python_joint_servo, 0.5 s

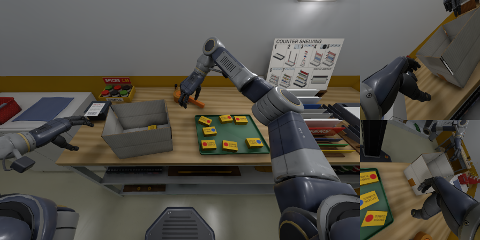R joints 9 93 -70 37 109 -102 -97, 577 -49 191, 16 1 -99, -62 78 -9, 59, tips 15 9 125, 23 84 125, 6 84 125, -10 40 66, -21 39 60. L joints 103 45 -51 117 85 -84 -27, 383 381 177, 35 -13 -93, -87 32 -38, 84, tips 15 3 125, 21 -96 125, 4 -96 126, -13 -97 122, -28 -97 106. Torso joints 556. Base. Head 0 47. Camera 112 1 566, 67 0 -74, 0 -100 0
right.servo_j([0.164, 1.616, -1.229, 0.647, 1.902, -1.781, -1.695])
right.gripper.move(0.059)
right.move_thumb(0.015, 0.009, 0.125)
right.move_index(0.023, 0.084, 0.125)
right.move_middle(0.006, 0.084, 0.125)
right.move_ring(-0.010, 0.040, 0.066)
right.move_little(-0.021, 0.039, 0.060)
left.servo_j([1.801, 0.783, -0.894, 2.035, 1.489, -1.473, -0.471])
left.gripper.move(0.084)
left.move_thumb(0.015, 0.003, 0.125)
left.move_index(0.021, -0.096, 0.125)
left.move_middle(0.004, -0.096, 0.126)
left.move_ring(-0.013, -0.097, 0.122)
left.move_little(-0.028, -0.097, 0.106)
torso.move(0.556)
base.move(0.000, 0.000, 0.000)
head.move(0.001, 0.828)

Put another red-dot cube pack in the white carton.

right.servo_j([0.163, 1.481, -1.255, 0.324, 1.774, -1.863, -2.388])
right.gripper.move(0.060)
right.move_thumb(0.015, 0.009, 0.124)
right.move_ring(-0.010, 0.041, 0.066)
left.servo_j([1.802, 0.783, -0.894, 2.035, 1.489, -1.473, -0.471])
left.gripper.move(0.083)
left.move_thumb(0.015, 0.002, 0.124)
left.move_index(0.021, -0.095, 0.125)
left.move_middle(0.004, -0.096, 0.125)
left.move_ring(-0.012, -0.096, 0.122)
left.move_little(-0.027, -0.097, 0.107)
